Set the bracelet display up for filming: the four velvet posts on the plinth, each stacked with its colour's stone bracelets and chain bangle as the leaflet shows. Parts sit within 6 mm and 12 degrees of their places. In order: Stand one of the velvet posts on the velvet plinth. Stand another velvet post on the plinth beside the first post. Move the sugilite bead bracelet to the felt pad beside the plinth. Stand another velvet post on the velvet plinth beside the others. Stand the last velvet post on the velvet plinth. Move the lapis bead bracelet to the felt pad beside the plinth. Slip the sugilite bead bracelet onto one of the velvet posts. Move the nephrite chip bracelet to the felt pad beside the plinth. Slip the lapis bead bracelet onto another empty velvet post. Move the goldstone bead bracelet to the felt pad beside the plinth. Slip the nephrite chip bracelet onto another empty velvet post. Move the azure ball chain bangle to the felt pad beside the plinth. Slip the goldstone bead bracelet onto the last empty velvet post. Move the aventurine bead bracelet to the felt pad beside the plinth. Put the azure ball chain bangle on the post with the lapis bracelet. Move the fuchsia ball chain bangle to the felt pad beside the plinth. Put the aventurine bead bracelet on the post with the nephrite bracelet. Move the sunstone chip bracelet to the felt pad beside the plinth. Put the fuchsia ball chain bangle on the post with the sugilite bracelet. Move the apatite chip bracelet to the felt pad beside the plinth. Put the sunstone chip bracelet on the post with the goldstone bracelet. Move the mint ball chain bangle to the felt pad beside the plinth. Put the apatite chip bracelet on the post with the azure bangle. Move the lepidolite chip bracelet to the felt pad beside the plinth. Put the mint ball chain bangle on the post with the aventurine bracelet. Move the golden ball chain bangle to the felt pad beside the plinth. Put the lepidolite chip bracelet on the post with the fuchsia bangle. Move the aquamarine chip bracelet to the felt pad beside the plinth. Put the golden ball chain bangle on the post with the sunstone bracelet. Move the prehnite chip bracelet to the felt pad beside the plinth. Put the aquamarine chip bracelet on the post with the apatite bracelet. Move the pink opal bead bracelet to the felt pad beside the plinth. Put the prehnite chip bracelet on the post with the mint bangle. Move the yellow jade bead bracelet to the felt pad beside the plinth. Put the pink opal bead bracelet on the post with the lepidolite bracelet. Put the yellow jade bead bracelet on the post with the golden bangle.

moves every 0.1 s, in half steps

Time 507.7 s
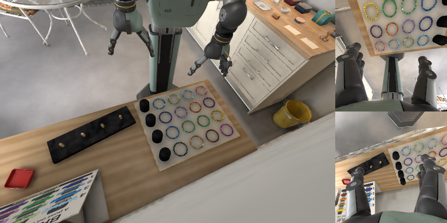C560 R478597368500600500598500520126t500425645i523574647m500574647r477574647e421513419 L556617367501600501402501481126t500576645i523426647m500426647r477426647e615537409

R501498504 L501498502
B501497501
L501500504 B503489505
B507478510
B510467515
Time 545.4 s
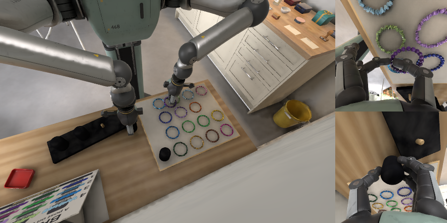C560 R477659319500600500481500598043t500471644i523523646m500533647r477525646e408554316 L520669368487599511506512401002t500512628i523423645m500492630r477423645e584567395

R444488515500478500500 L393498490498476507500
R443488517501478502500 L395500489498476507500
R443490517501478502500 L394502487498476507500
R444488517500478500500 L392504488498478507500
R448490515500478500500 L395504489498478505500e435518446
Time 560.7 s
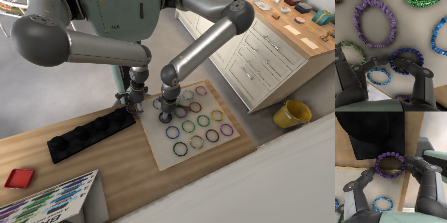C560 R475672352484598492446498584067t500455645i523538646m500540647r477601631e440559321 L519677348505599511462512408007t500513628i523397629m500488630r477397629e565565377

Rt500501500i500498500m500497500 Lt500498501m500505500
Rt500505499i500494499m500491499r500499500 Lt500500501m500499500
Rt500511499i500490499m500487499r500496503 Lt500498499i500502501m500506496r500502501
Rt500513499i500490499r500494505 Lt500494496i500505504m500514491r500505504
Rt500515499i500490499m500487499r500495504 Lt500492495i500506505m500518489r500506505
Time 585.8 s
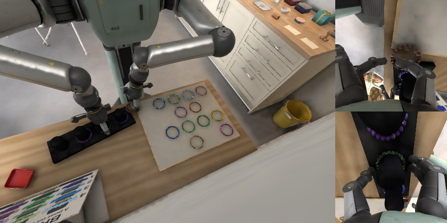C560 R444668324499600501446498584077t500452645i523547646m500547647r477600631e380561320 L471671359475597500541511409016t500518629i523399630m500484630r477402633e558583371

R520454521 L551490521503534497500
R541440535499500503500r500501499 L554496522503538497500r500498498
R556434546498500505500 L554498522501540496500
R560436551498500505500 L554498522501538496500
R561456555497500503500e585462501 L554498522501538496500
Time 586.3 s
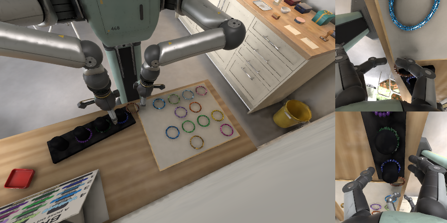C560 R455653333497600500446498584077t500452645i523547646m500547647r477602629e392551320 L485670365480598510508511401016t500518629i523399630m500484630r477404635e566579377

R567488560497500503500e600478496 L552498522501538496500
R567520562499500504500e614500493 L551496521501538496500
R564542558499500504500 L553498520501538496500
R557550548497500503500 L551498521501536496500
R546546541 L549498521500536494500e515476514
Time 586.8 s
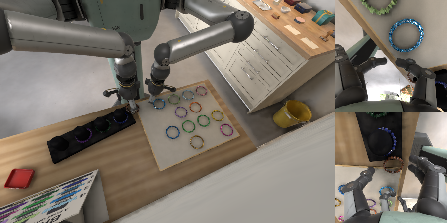C560 R472659348492600498447498584077t500452645i523547646m500547647r477603629e421552319 L500670370488598516473512405016t500518629i523399630m500484630r477404635e572574382

R529528528 L537498517501526496500
R511514515 L518498511501514497500
R502504506
hold
hold
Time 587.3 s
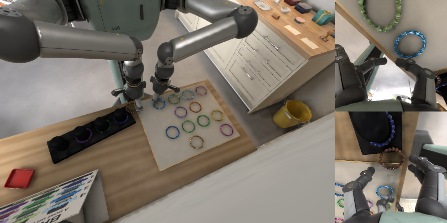C560 R476663352493600497447498585077t500452645i523547646m500547647r477603629e428555319 L505670372492598517461513409016t500518629i523399630m500484630r477404635e574571383

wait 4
R498498501
hold
R498500501
hold
hold
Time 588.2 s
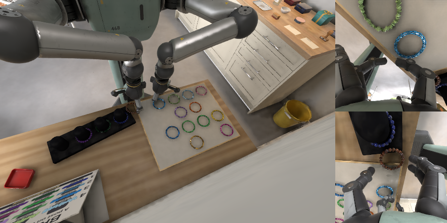C560 R476663352493600497447498585077t500452645i523547646m500547647r477603629e428555319 L505670372492598517461513409016t500518629i523399630m500484630r477404635e574571383

R495512504 L511508494
R491526505 L523520488
R492536503 L526532489
R494536502498498501500t500501500i500498500m500498500 L518536492t500498500m500501500r500493494
R496524501t500505500i500494500m500495500 L509524495t500495500m500505500
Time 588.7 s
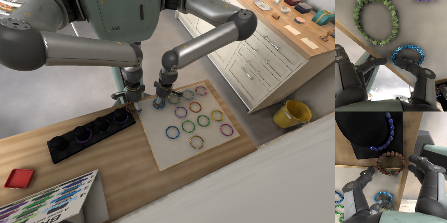C560 R474670352492600497446498584077t500452645i523547646m500547647r477603629e429560318 L510676370492598518461514409016t500518629i523399630m500484630r477404634e576575384

R499508503500500500500t500508500i500491500m500492500 L502508499t500495500
Rt500511500i500489500m500490500 Lm500505500
Rt500509500i500495500m500495500 Lt500497501m500505500
Rt500500499i500500501m500499500 L499502504m500505500
Rt500505500i500497500m500496500r500498502 Lt500497501m500505500
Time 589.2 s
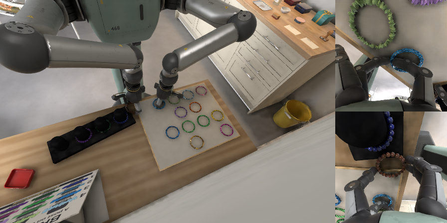C560 R474671352492600497446498584067t500457645i523539647m500542647r477603629e430561318 L510677369492598517461513409004t500512628i523399630m500491631r477399631e576576384

Rt500510499i500492499m500491499r500494505 Lt500502501m500501500
Rt500514498i500489498m500488498 Lt500499499i500500499m500505497r500499499
Rr500494505 Li500501501r500501500
Rt500515498i500489499m500488499r500494505 Lt500497499i500501501m500505497r500501501
R499496503r500493505 L499500504r500501500
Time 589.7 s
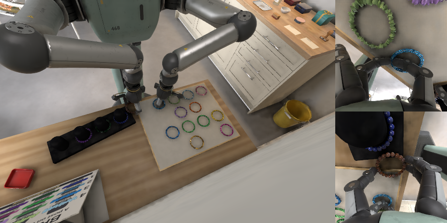C560 R474671352492600497446498584065t500458645i523538646m500541646r477595635e430561318 L510677369492598517461513409002t500512628i523401632m500492630r477402633e576576384

R501478504r500493505 L495486504500498500500i500501500r500499499
R503454503r500493504e489464506 L490474501500496500500i500502501m500506497r500501500
R495428498r500494504e471446508 L483474499500492500500t500496498i500503502m500507496r500505504
R482414489501500497500r500495503e446440510 L473482496501488502500t500495497i500506505m500508496r500506505
R461418473r500495502 L463490491501480502500t500494497i500507505r500507505
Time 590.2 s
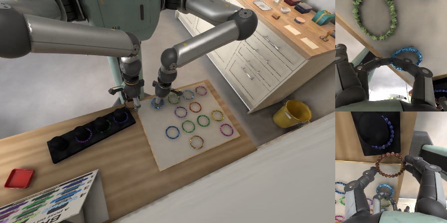C560 R473657351493600497446499584065t500458645i523538647m500541647r477586642e423550319 L507673369491598517467513407001t500512629i523404635m500493630r477405636e575574384

R441438457r500498501 L456494490499474503500i500507505m500509495r500507504
R426464445502500499500r500497501 L454496490499472504500i500507504r500506504
R421486440504500499500r500496502 L457496491499472504500t500494496i500507504r500507504
R418498439 L459496491499474503500i500507504r500507504
R416500440501500497500e392516518 L459496493499474503500i500507504m500509495
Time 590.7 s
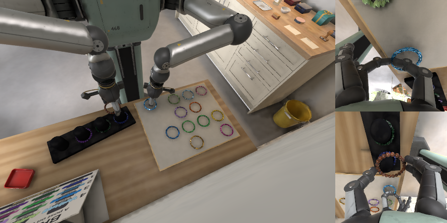C560 R454648336495600499446498584065t500458645i523538647m500541647r477580644e392548321 L495672365484598513491512401001t500512629i523415642m500493630r477416642e571577380

R418500439 L459494493499474504500i500506503r500504502
R418498439 L459494493499474504500
R418500439500500500500 L459496493499474503500i500503501r500503501
R417500437502500499500 L459496493499474503500e478502484
R418502439 L459496493499474503500r500502501e480504484
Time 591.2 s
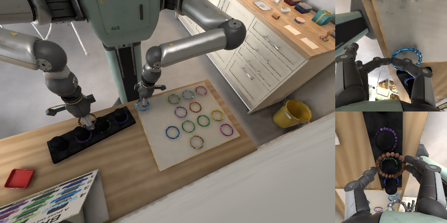C560 R431649318497600501446498584065t500458645i523538647m500541647r477579645e365555329 L484671363479597508516511402001t500512629i523422645m500493630r477421645e566579376

R421502440499500498500 L461496492499474503500
R420504439 L461498492499474504500
R422504440500500500500e458520527 L461498492497476503500
R432504449500500500500e475514519 L464498493497476503500
R446502459500500500500e480510515 L465498495499478503500m500508496
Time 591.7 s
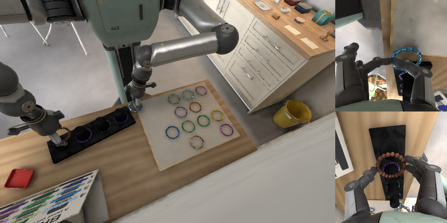C560 R410650302499600501446498584065t500458645i523538647m500541647r477579645e350562338 L473670360476597501538511408001t500512629i523422645m500493630r477422645e560582372

R470500479 L478498497499486503500
R489498493 L490498501
hold
hold
hold
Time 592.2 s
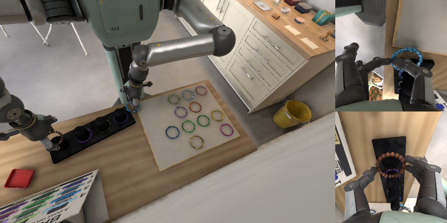C560 R406651298499600501446498584065t500458645i523538647m500541647r477579645e349563339 L470670359475597499544511411001t500512629i523422645m500493631r477422645e558583371

R501498502
hold
hold
R503496503 L503498501
hold
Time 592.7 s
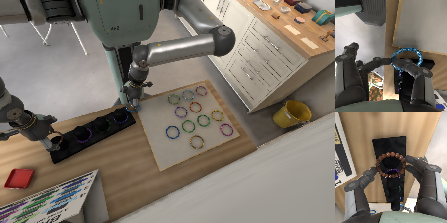C560 R406650298499600501446498584065t500458645i523538647m500541647r477579645e349562339 L470670359475597499544511411001t500512629i523422645m500493631r477422645e558583371

R503496503
hold
R501498504
hold
R499506504 L501510502499500498500
R499520503 L498530501
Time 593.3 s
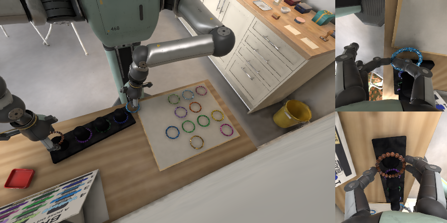C560 R406652298499600501446498584065t500458645i523538647m500541647r477579645e349563338 L470672359475597499544510411001t500512629i523422645m500493631r477422645e557583371

R499530503 L496534499t500497498m500504498
R499530503 L498520501t500500501m500501500
R499532504 Lt500501500m500499500
R501538504
R501542504 Lt500502500m500499500
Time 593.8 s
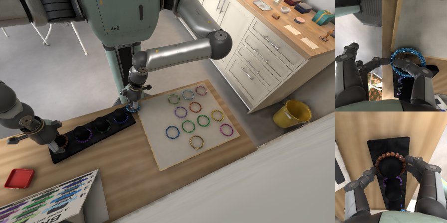C560 R406662298499600501446498584065t500458645i523538647m500541647r477579645e350566337 L469676358475597499544510411003t500513629i523422645m500492631r477422645e556587371

R501542502 Lt500502500m500499499
R501534502t500507500i500495500m500494500 Lt500506500i500498499m500494499r500498499
R501516502t500501500i500499500m500500501 Lt500506500i500488494m500491499r500487493
R501504504t500499500i500501500m500501500 Lt500504500i500486492m500493500r500484491
R501498504 Lt500501500i500486492m500497501r500485491
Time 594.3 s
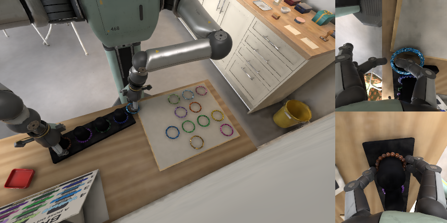C560 R406668298499600501446498584068t500456645i523539647m500543647r477579645e351568336 L469676358475597499544510411017t500518629i523411639m500484630r477409638e556587371

Rt500499500i500501500m500500499 Li500487491r500489492
Rt500499500i500501500m500501500 Li500490492r500492493
Rt500495500i500505500m500505500r500502499 Lr500496496
Rt500494500i500507500m500505500r500512493 Li500496496r500497498
Rt500496500r500516490 Li500498498r500498498
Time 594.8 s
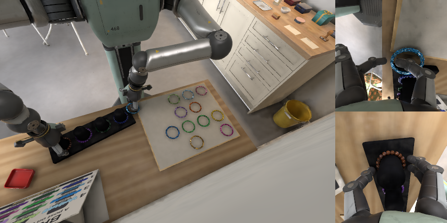C560 R406668298499600501446498584077t500452645i523545647m500547647r477585641e351568336 L469676358475597499544510411017t500518629i523402633m500484631r477402633e556587371

Rm500501500r500517489 Li500495496r500496497
Rr500512492 L503488503r500496496
Rr500508494 L510468503i500494495
R504488507 L534464499502506499500i500497497
R513470513r500502498 L564478495503516497500
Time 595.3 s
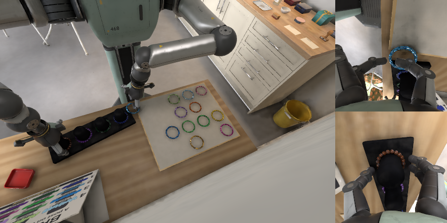C560 R406667299499600501446499584078t500451645i523547647m500548647r477601631e351568336 L474671358476597501541511409017t500518629i523398630m500484631r477398629e559583372

R534456526499500503500 L588492491502522495500e553472531
R560452545498500505500 L601498491502526493500
R577452558496500506500r500503497 L602498491502528493500
R581452563496500506500 L602498491502528493500
R580456561498500505500 L601498491502526493500
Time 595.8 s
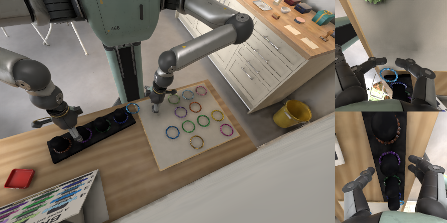C560 R424654312495600498446499584078t500451645i523547647m500548647r477600631e359560331 L501670355483598508518511402017t500518629i523397629m500484631r477398629e573577382

R583462563498500505500e584442467 L600498489502526493500
R586472566498500505500e602434470 L602498491501526491500
R586484568497500503500e609448472 L601498491501526491500e520470527
R589492569497500503500e616466473 L601496491501526491500e513454521
R586496568498500505500e623476477 L599496492499526492500e511458520
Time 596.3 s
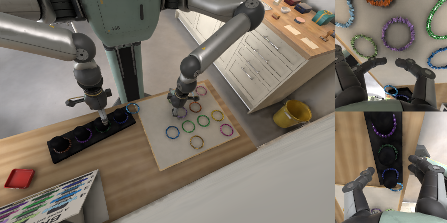C560 R447649330490599495446499584078t500451645i523547647m500548647r477600631e386547323 L528670352492599513494512401017t500518629i523397629m500484631r477398629e580569390

R586504568498500505500e631486483 L601498491499528492500e513472521
R588512565497500503500e634496490 L601498491499528492500e512482521
R585526564497500503500e634510497 L601498491499526492500
R578542562498500505500e635522505 L599496492499526492500
R567550553497500503500e625514519 L589498493497524492500
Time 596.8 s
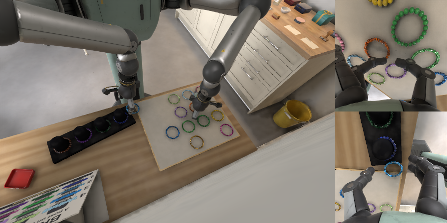C560 R468655345485599493446498584078t500451645i523547647m500548647r477600631e423547321 L553670349501599513472513405017t500518629i523397629m500484631r477398629e584563396

R552548541497500503500e601510523 L573496492498520494500
R533534529 L549496496498514494500
R513516513 L521498499
R501502502 L502498499
hold
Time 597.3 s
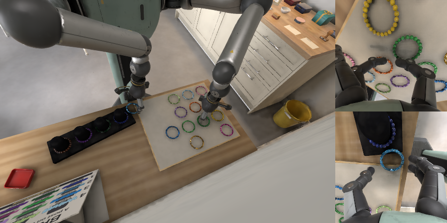C560 R476663352483598491446498584078t500451645i523547647m500548647r477600631e439549325 L566670348505599512462513408017t500518629i523397629m500484631r477398629e586562399

hold
hold
hold
hold
R496500501 L496496499
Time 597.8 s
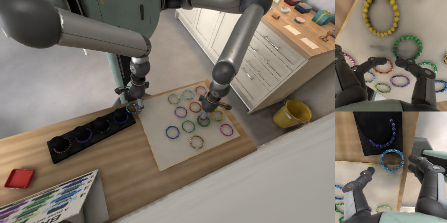C560 R476663352483598491446498584078t500451645i523547647m500548647r477600631e439549324 L566670348505599512462513408017t500518629i523397629m500484631r477398629e586562399

R494500500 L494496500
hold
hold
hold
R495514504 L508510497
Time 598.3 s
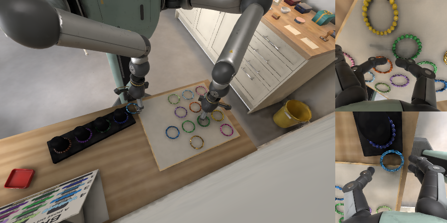C560 R476663351484598491446499584078t500451645i523547647m500548647r477600631e439549324 L565670347505599512462513408017t500518629i523397629m500484631r477398629e586562399

R491528505 L515524493
R491538503 L515534493
R494538500499500498500t500502500i500499500m500498500r500502498 L511536496t500498500m500502500
R496524501t500505500i500495500m500495500 L506524500500500500500t500495500m500506500
R497508503t500508500i500492500m500492500
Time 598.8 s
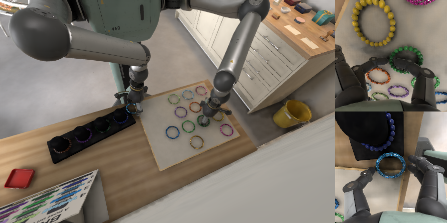C560 R475672352484598491447499584073t500454645i523544647m500545647r477600632e441556323 L568677346505599512462513408010t500515628i523397629m500487631r477398629e585566397

Rt500511500i500489500m500490500 L499502504m500506500
Rt500509500i500495500m500495500r500503497 Lt500497501m500506500
R498500501t500499500i500495500m500501500 Lm500501500
Rt500502500i500498500m500497500 Lt500498498i500502502m500507495r500501502
Rt500508499i500494499m500492499r500501499 Lt500494496i500506505m500514490r500504503
Rt500514498i500491498m500488498r500497502 Lt500495496i500506505m500513491r500506505
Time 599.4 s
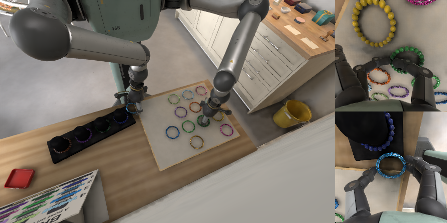C560 R475672352484598491446499584066t500457645i523537647m500541647r477599633e441556323 L569677346505599512462513408003t500512628i523399631m500491630r477399630e585567397

Rt500514498i500490499m500488499r500495504 Lt500495497i500506505m500511494r500506505
Rt500515498i500490499m500488499r500495504 Lt500494497i500506505m500511494r500506504
Rr500497502 L497498503i500507505m500512494r500507505
Rr500498502 L491482503t500493496i500505503m500513493r500507504
Rr500498501 L479464505501496502500
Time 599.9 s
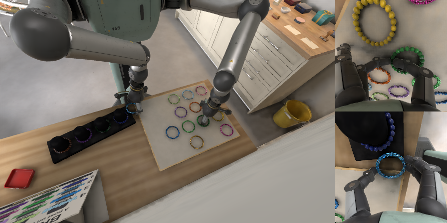C560 R475672352484598491446499584064t500458645i523536647m500540646r477591639e441556323 L568676346505599512462513408003t500513628i523409639m500492630r477409638e585566397

L446458508501486504500t500491495i500504502m500514491r500505503
L413464513502478506500i500506503m500515491
L397474514502474506500t500490494i500507504m500516490r500503502
L397482514503474508500t500489494m500517490r500504503e485500480
L395490515503474508500i500504502m500517489r500504503e481502475
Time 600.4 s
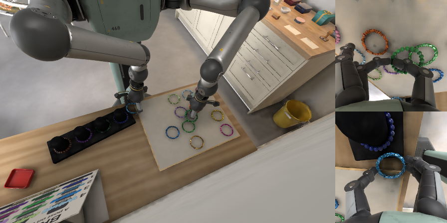C560 R475672352484598491446499584064t500458645i523536647m500540646r477585643e441556323 L547668349498599513480512403002t500512628i523417642m500492631r477415641e583564395

R498496501 L393494515501474508500t500488493i500503502m500518488r500505503
R501486502 L393498515501474508500
R503470503 L395498515501474508500t500488492i500503501m500519487r500503501
R501456502503498497500 L395498515498474507500
R496446499504496494500 L395500515498474507500i500502501r500502501
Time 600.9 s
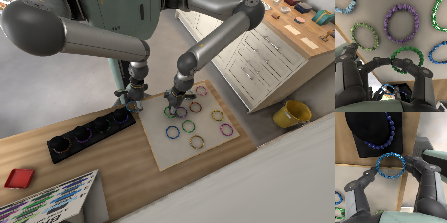C560 R475666352485599492446499584064t500458645i523536647m500540646r477585643e438552323 L518668353488599511504512401002t500512628i523421644m500492631r477421644e578568388

R489436493509490489500e426454493 L395500515499474509500
R484432484513486483500 L393500515499474509500
R474442473514486480500 L393502515498474507500e457522462
R464458464515486482500 L395504515498474507500e453518461
R461474458514486487500 L395504515498474507500
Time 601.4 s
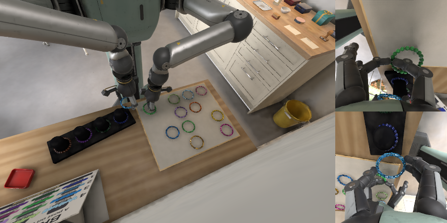C560 R470651346500600502436499577064t500458645i523536647m500540646r477585643e410544321 L490669356480598506527511404002t500512628i523422645m500492631r477422645e568574378

R462490458513488487500 L398504516496474508500
R464504462511492490500 L414506514498478505500
R470508468508492491500 L432504512498482505500
R483506480504496494500 L460500507
R494502494 L487500505
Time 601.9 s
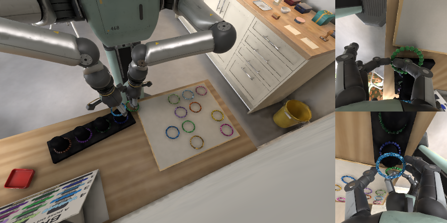C560 R462651337509599511430499571064t500458645i523536647m500540646r477585643e388549321 L468670359475597500543511411002t500512629i523422645m500492631r477422645e556579370

hold
L503498503
hold
hold
hold
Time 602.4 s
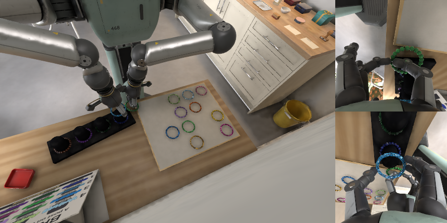C560 R461651336509599511430498572064t500458645i523536647m500540646r477585643e387549321 L468670359475597500543511411002t500512629i523422645m500492631r477422645e556579370

hold
R503498503 L503500503
R506498504 L504500505
hold
hold
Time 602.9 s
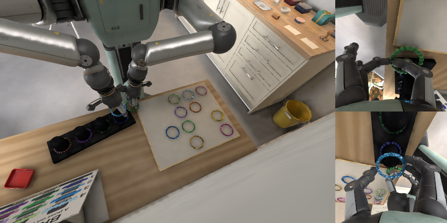C560 R462651336509599511430499572064t500458645i523536647m500540646r477585643e388549321 L469670359475597500543511410002t500512628i523422645m500492631r477422645e556579370

L501498502t500488491m500518488r500501500
hold
R499504503499498503500 L502510499
R498518501497498503500 L501530497500498500500
R498528501495500504500 L499534498t500494496m500510495
R501530502 L500520500t500500501m500501500
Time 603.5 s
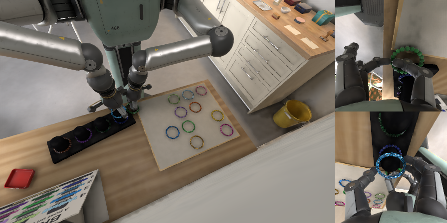C560 R461656336507599509430498571064t500458645i523536647m500540646r477585643e391551320 L469675358475597500544511411002t500512628i523422645m500492631r477423645e555583370

R501530502497500503500e523510492 L501506502498500501500t500501500m500499500
R499534504e520514491
R499538504e516522490 Lt500502500m500500499
R501540502e511526490 Lt500502500m500499499
R501532502t500507500i500495500m500494500r500502499 Lt500506500i500498499m500495499r500498499
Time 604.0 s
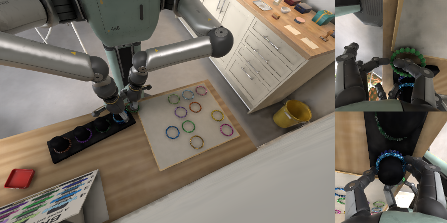C560 R461666336506599508430498571064t500458645i523536647m500540646r477585643e395556317 L469676358475597499544511411007t500514629i523422645m500490631r477423645e555584370

R501516502t500501500i500499500m500499500r500501500 Lt500507500i500487493m500492499r500488494
Rt500499500i500501500m500501500 Lt500504500i500484491m500494500r500486492
Lt500501500i500485491m500497500r500486492
Rt500499500i500501500m500501500r500499500 Lt500499500i500489492r500488492
Rt500499500i500501500m500501500r500501500 Li500492493r500490493
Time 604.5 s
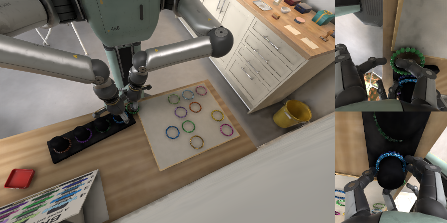C560 R461667336506600508430498571068t500456645i523538647m500542647r477585643e396557317 L469676359475597499544511411018t500519628i523403634m500484630r477406636e556584370

Rt500495500i500506500m500505500r500502499 Lr500492494
Rt500493500i500509500m500506500r500510493 Lr500495496
Rt500495500i500507500m500504500r500513491 Li500495496
Rt500498500m500501500r500512491 Lm500501500
Rr500509493 L503486503
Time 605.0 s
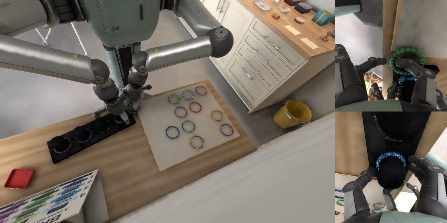C560 R462667336506599508430498571078t500451645i523546647m500547647r477598633e396557317 L469676359475597499544511411017t500518628i523400631m500484630r477398630e556584370

Rr500505495 L509468501i500497497
Rr500503497 L535464497502506499500
Rr500502498 L575478489501514497500i500498498e549468532
L602492484502520495500i500497497
Rr500503498 L609498484502522495500
